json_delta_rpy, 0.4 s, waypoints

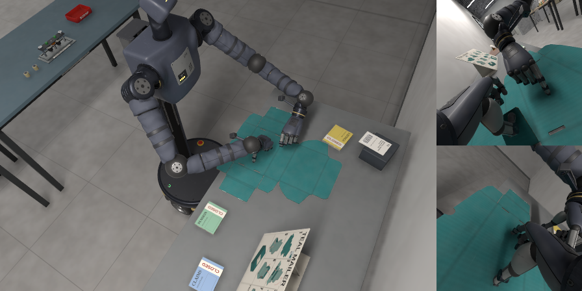R 490 -15 13, 1 1 -100, 5 100 1, 71, tips 15 -12 123, 16 104 124, 6 44 75, -10 40 67, -21 39 60. L 581 50 52, 0 -29 -96, 0 96 -29, 27, tips 16 -18 106, 16 -76 107, 6 -44 75, -10 -40 67, -21 -39 59. Base. Camera 838 -760 1255, -36 45 -82, 86 51 -10

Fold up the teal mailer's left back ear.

{"right": {"position": {"x": -0.8, "y": -3.2, "z": -12.6}, "rotation": {"roll": -0.4, "pitch": 0.5, "yaw": 0.0}, "grip": 0.58, "thumb": {"thumb_x": 0.5, "thumb_y": 15.3, "thumb_z": 3.6}, "index": {"index_x": 0.8, "index_y": -12.6, "index_z": 2.8}, "middle": {"middle_x": 0.0, "middle_y": 0.0, "middle_z": -0.1}, "ring": {"ring_x": -0.1, "ring_y": 0.0, "ring_z": -0.2}, "little": {"little_x": 0.2, "little_y": 0.0, "little_z": 0.0}}, "left": {"position": {"x": 6.8, "y": -19.2, "z": -40.0}, "rotation": {"roll": 8.9, "pitch": 0.1, "yaw": 0.1}, "thumb": {"thumb_x": -0.2, "thumb_y": 0.4, "thumb_z": -0.3}, "index": {"index_x": 0.0, "index_y": -0.1, "index_z": 0.0}, "middle": {"middle_x": 0.0, "middle_y": 0.0, "middle_z": -0.1}, "ring": {"ring_x": 0.1, "ring_y": -0.4, "ring_z": -0.3}, "little": {"little_x": 0.4, "little_y": 0.1, "little_z": 0.8}}}
